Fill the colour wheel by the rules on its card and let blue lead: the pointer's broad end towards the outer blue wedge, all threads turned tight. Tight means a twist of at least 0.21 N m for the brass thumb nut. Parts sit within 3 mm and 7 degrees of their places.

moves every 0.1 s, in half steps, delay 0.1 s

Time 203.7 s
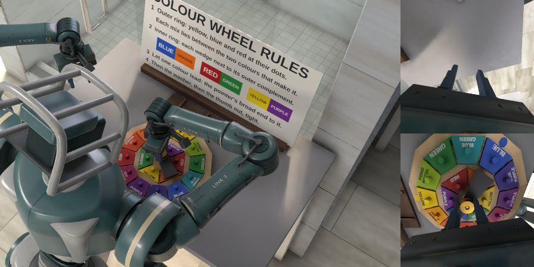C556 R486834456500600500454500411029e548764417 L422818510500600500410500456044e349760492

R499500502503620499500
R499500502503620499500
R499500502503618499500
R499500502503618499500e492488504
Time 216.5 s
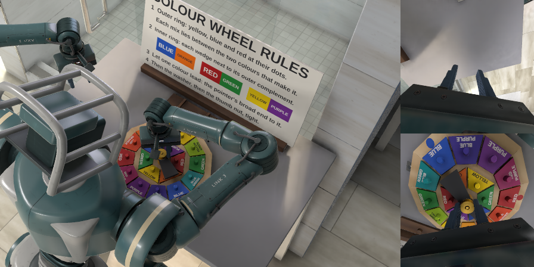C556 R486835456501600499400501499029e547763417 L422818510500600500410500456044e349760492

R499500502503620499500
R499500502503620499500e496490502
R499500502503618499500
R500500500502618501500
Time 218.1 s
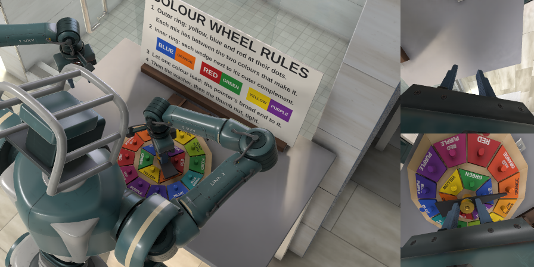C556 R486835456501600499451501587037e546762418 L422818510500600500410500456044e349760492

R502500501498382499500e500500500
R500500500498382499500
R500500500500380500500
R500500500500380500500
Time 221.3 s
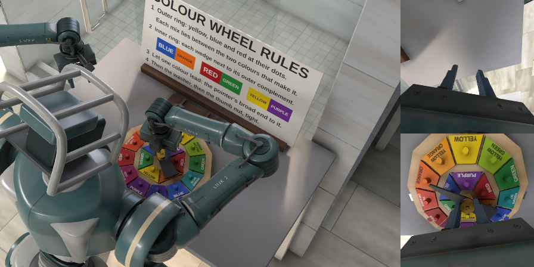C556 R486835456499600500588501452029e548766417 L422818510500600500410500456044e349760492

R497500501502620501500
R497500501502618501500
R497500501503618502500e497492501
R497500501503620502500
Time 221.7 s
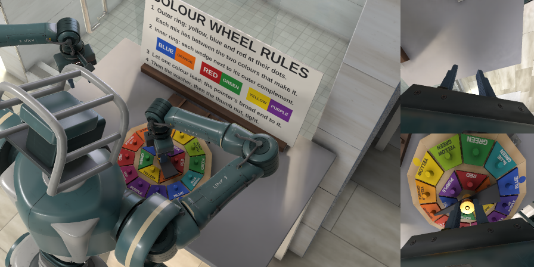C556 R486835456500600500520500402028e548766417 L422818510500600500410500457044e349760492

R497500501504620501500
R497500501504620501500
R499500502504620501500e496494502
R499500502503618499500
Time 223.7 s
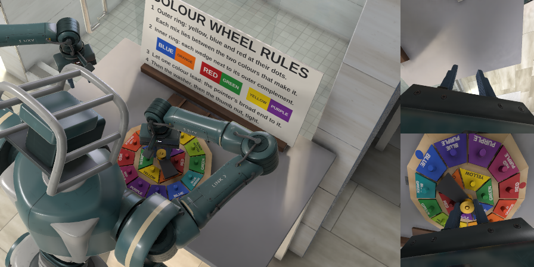C556 R486835456500600500401500513029e547764417 L422818510500600500410500456044e349760492

hold
R500500500501514498500
R498500499501526498500
R500500500500530500500
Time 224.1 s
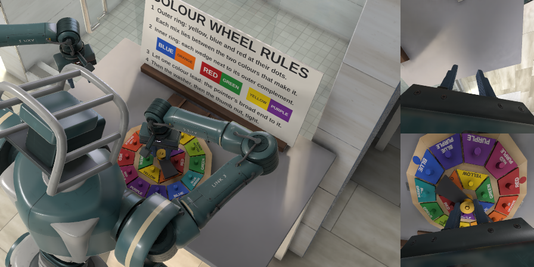C556 R486835456500600500403500523029e548764417 L422818510500600500410500456044e349760492

R500500500500528500500
R499500502500520500500
R500500500500510500500
hold
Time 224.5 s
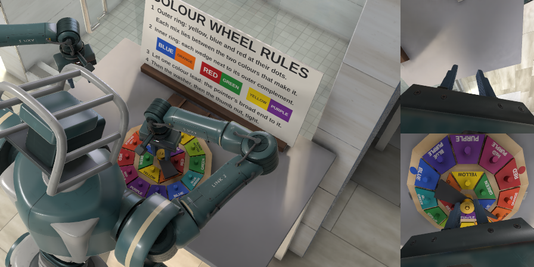C556 R486835456500600500407500537029e547764417 L422818510500600500410500456044e349760492

hold
R500500500500502500511
hold
hold
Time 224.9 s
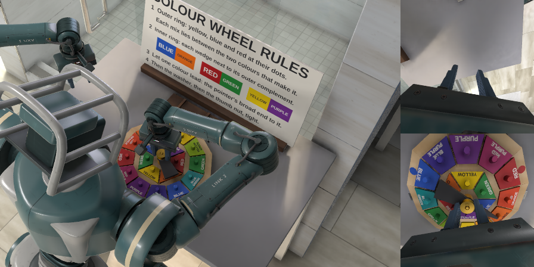C556 R486835456500600500407500538035e547764417 L422818510500600500410500456044e349760492

hold
R500488500
R501466498
R517448485
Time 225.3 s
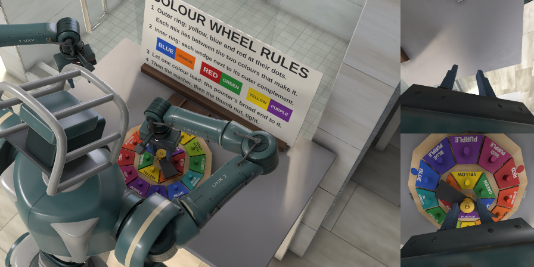C556 R486833456500600500408500538040e547763417 L422818510500600500410500456044e349760492

R544440462
R567444441500500500515
R581454428
R587462423e551488378
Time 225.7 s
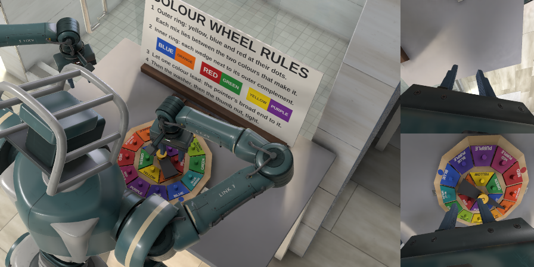C556 R496821447500600500408500538049e554758406 L422818510500600500410500456044e349760492

R590468421
R590476421
R584486426
R572496437
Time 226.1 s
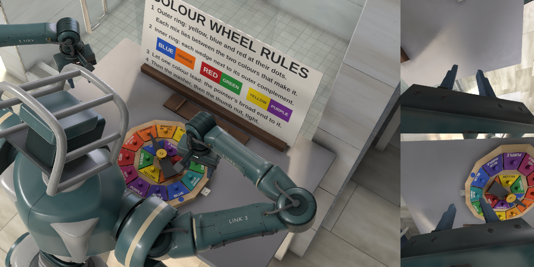C556 R515815430500600501408500538055e564758378 L422818510500600500410500456044e349760492

R552508453
R532512473
hold
R504502498498500499500
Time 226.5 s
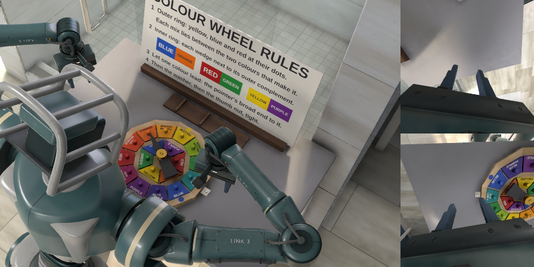C556 R524816422500600500408500538055e565763360 L422818510500600500410500456044e349760492

R500500500
hold
hold
hold
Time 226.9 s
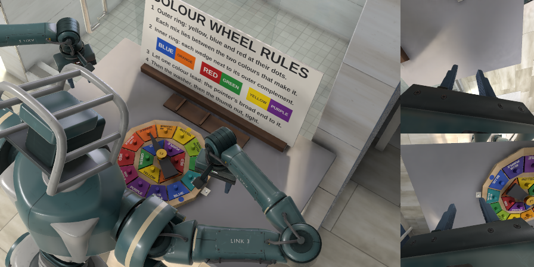C556 R524816422500600500408500538055e565763359 L422818510500600500410500456044e349760492

hold
hold
hold
hold
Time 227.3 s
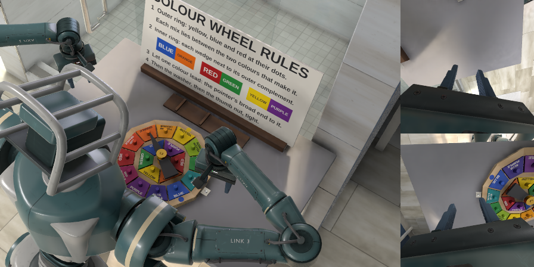C556 R524816422500600500408500538055e565763360 L422818510500600500410500456044e349760492

done
